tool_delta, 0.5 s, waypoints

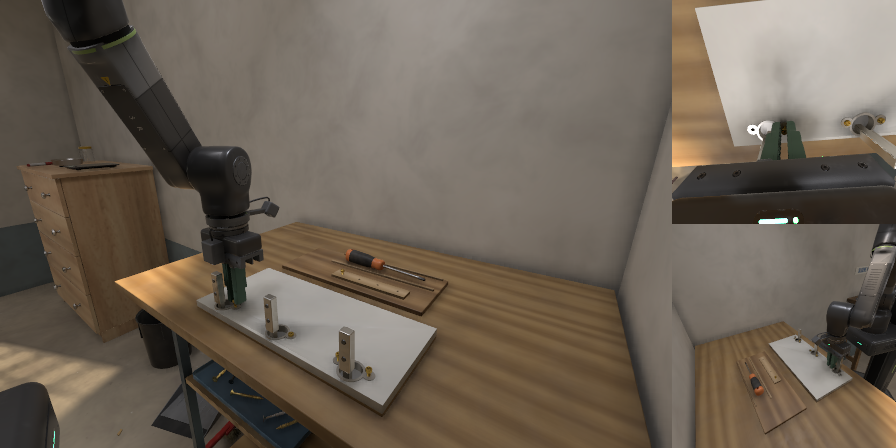R -183 279 497, 0 100 0, 80 0 -60, 8. Base. Camera 1120, 0 28 96, 100 1 0

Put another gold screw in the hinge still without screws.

R501500504500500500515 B500500500
